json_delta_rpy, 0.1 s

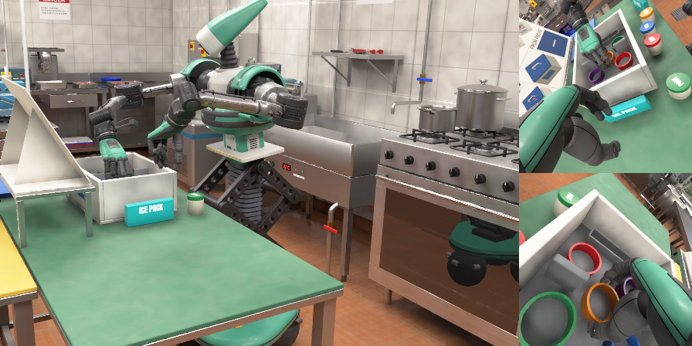R 512 105 80, 0 1 -100, -2 100 1, 59, tips 15 9 124, 24 82 126, 6 83 126, -10 43 56, -22 42 51. L 473 403 193, -2 2 -100, -26 96 2, 40, tips 15 -19 124, 24 -74 125, 7 -74 125, -10 -40 66, -21 -39 59. Base. Camera 1091 1772 548, -54 -81 -24, -83 55 3

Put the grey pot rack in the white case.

{"right": {"position": {"x": -2.9, "y": -4.1, "z": 14.2}, "grip": 0.73, "thumb": {"thumb_x": 0.1, "thumb_y": -6.2, "thumb_z": 0.0}, "index": {"index_x": 0.0, "index_y": 5.5, "index_z": -0.1}, "middle": {"middle_x": 0.0, "middle_y": 5.5, "middle_z": 0.0}, "ring": {"ring_x": 0.1, "ring_y": -2.3, "ring_z": 3.1}, "little": {"little_x": -0.7, "little_y": 0.8, "little_z": 1.4}}, "left": {"position": {"x": 0.0, "y": -2.6, "z": -2.6}, "rotation": {"roll": 0.1, "pitch": 0.0, "yaw": 4.0}}}
